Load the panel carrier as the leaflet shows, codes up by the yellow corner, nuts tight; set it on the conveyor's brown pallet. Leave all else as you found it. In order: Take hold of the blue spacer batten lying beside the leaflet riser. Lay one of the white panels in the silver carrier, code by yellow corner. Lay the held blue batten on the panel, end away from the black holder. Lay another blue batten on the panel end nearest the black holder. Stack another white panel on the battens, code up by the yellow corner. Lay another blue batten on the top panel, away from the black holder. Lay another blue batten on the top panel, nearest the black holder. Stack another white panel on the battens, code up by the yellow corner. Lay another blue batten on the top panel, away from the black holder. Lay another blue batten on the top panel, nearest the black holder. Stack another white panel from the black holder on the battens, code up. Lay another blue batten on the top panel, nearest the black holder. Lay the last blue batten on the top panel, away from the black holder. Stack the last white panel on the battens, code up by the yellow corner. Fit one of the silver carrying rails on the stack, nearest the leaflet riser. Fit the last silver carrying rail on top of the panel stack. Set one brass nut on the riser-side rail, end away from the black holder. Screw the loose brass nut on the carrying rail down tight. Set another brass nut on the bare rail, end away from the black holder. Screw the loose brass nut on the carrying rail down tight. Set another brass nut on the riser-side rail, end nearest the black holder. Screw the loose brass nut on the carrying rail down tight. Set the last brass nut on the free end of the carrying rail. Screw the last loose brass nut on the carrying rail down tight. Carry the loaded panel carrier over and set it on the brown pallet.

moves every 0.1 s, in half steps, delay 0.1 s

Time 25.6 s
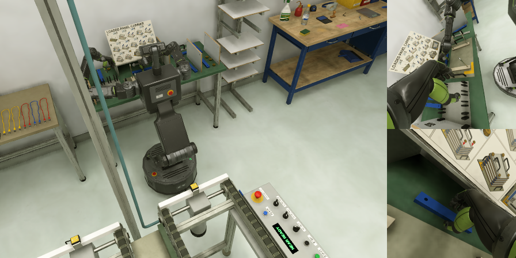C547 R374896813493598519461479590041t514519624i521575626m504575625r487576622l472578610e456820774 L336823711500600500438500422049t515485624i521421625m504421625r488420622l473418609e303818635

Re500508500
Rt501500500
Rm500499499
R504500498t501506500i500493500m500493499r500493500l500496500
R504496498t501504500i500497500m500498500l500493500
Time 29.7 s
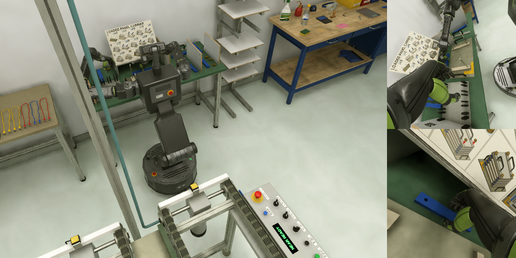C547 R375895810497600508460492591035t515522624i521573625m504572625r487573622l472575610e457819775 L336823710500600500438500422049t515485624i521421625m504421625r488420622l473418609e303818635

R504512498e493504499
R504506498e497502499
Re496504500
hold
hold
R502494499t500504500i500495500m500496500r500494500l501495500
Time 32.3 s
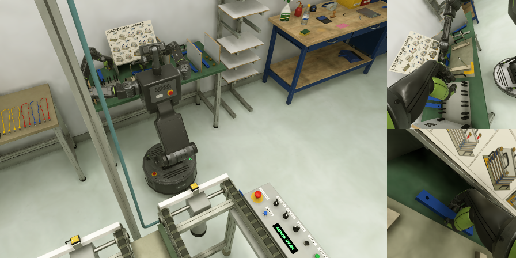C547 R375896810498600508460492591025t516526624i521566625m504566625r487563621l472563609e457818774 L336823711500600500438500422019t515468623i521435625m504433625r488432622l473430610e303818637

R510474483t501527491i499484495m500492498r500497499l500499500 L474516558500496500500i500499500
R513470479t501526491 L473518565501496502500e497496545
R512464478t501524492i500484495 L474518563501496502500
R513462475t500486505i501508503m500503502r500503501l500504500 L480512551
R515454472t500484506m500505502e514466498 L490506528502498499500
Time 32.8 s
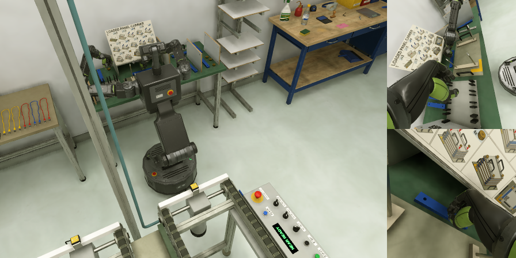C547 R378889805497600508460492591000t515546618i520555622m504559623r487561621l472562609e461813775 L329828727500600500440500420026t515474625i521433625m504432625r488432622l473430610e302818648

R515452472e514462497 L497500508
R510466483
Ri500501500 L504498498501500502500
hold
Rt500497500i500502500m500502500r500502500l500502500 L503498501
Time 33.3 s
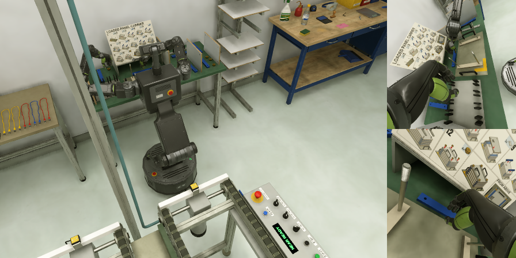C547 R380881801497600508460492591018t515530624i521563625m504564625r487564622l472566609e464807775 L327828730500600500440500420026t515474625i521433625m504432625r488432622l473430610e302818649

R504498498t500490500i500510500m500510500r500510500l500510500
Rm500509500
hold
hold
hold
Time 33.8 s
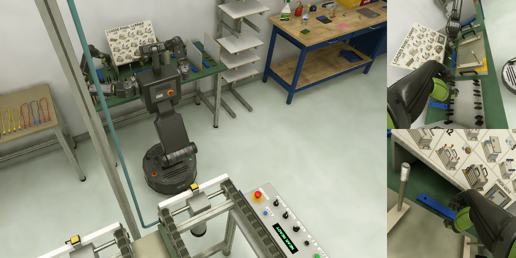C547 R380881801498600508460492591037t515521624i521573625m504573625r487574622l472576609e464807775 L327828730500600500440500420026t515474625i521433625m504432625r488432622l473430610e302818648

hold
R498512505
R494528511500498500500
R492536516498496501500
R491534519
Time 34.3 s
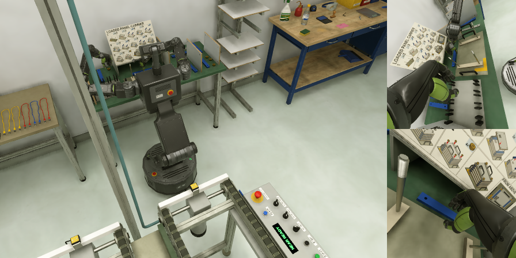C547 R378886803498600507459493591038t515520624i521573625m504573625r487574622l472576609e462811775 L327829730500600500440500420026t515474625i521433625m504432625r488432622l473430610e302818648

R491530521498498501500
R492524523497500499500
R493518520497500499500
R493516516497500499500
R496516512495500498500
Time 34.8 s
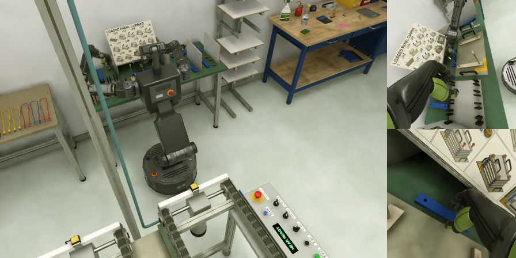C547 R375893809499600504458496591038t515520624i521573625m504573625r487574622l472576609e458817775 L327829730500600500440500420026t515474625i521433625m504432625r488432622l473430610e302818648

R500516506495500498500e488508496
R501516502495500498500
R501516502495500498500
R503512501
hold
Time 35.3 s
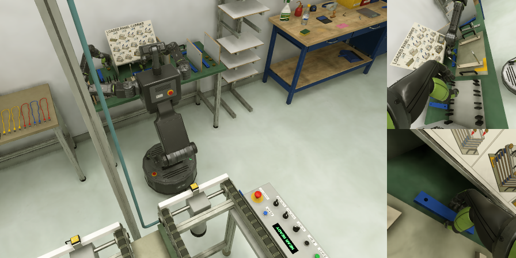C547 R375898810501600499458501591037t515521624i521573625m504573625r487574622l472576609e456820774 L327829730500600500440500420026t515474625i521433625m504432625r488432622l473430610e302818648

hold
R503504497
R503508497t500498501
R503508497
hold
Rt500497500
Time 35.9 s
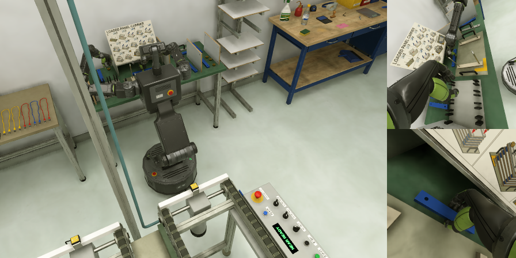C547 R375898810500600499458501591036t515522624i521573625m504573625r487574622l472576609e456820774 L327828730500600501440500420026t515474625i521433625m504432625r488432622l473430610e302818649

Rt500496500
Rt500504500i500495500m500495500r500494500l500494500
R503502497t500504500i500491500
R503498497i500495500m500495500r500494500l500494500
Rt500505500i500494500m500495500r500495500l500495500
Rt501500500i500498500m500498500r500495500l500495500
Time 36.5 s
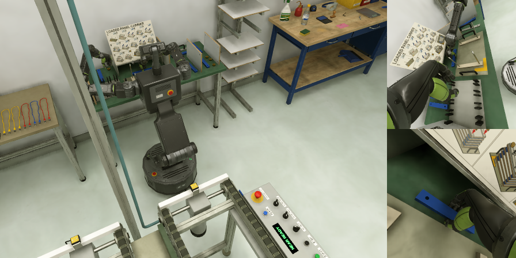C547 R375898810501600499458501591028t515524624i521568626m504567625r487567622l472569609e456820774 L327829730500600500440500420026t515474625i521433625m504432625r488432622l473430610e302818649

Rt502516496i500491498m500497499
Rt503533487i499483494m500493497r501495498
R504498498t504541481i499479492m500491496r501493498
Rt503537483
Rt503536484i499477492m501489496r500494498l501498500
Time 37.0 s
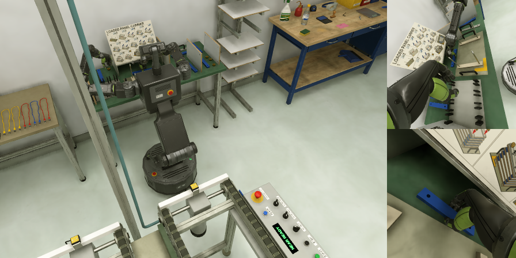C547 R375898810501600499458501591023t517528624i521567625m504566625r488565622l472565609e456820774 L327828730500600500440500420026t515474625i521433625m504432625r488432622l473430610e302818648

Rt502534485i499478492
Rt500529489i500482494m501491497
Rt499526490i501483495m500493497r501496499
R504496498t499524492i501485496m500493498 L503498501
R504488494503500501500t498522493m500494498r501497499 L499502518
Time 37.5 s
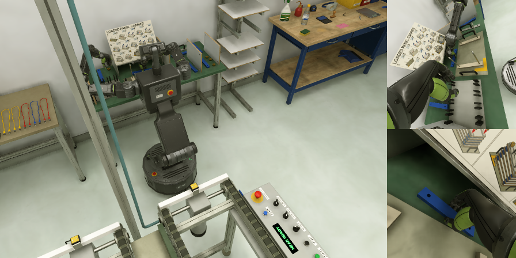C547 R375898810501600499458501591024t517528624i521567625m504566625r487565622l473563609e456820774 L327828730500600500440500420026t515474625i521433625m504432625r488432622l473430610e302818649

R504476490505500502500t498521493 L496508536500498500500
R509470485505500502500t498520493i499487496 L493512551
R511468480505500502500t499520494i499488497m500495498 L491512556500498500500
R514464477505500502500e518472501 L492510553
R515458474503500503500t500523493i500486496m501494498e515466500 L493508542501498502500
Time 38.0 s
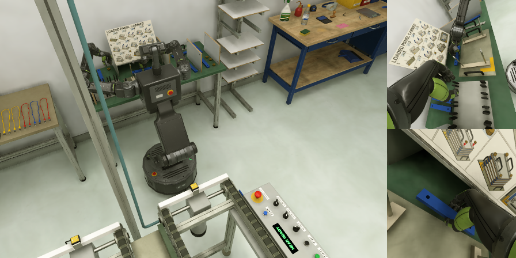C547 R377891806499600504458495591025t515526624i521566626m504566625r488565622l473563609e460814775 L325832743501600500441500419026t515474625i521433625m504432625r488432622l473430610e303819660

R515452472 L497504523
R514444471501500502500
R514436477500498500500
R516428487500492500500
R522422511500482500500e542460496
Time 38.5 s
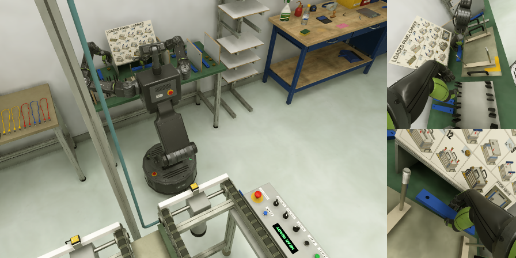C547 R380875800497600506456494590024t515526624i521566626m505566625r488565622l473563609e467804775 L324833746500600500442500418026t515474625i521433625m504432625r488432622l473430610e303819662

R530422531500470500500e555466497
R543420541500458500500e575476497 L504496500
R557420539500452500500
R573420520500452500500
R580426495499454498500
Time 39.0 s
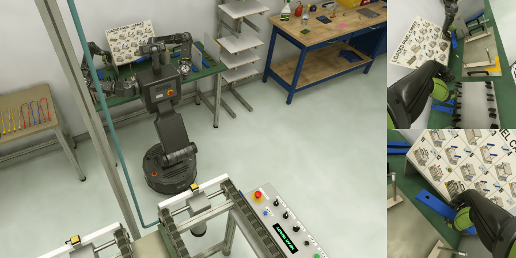C547 R393855808496600504426495567024t515526624i521566626m505566625r488565622l473563609e488798773 L324833747500600500442500418026t515474625i521433625m504432625r488432622l473430610e303819662

R582426484501456497500
R583428481501456497500
R583430481499456498500
R582432479498458496500
R583434476498458496500e550504479
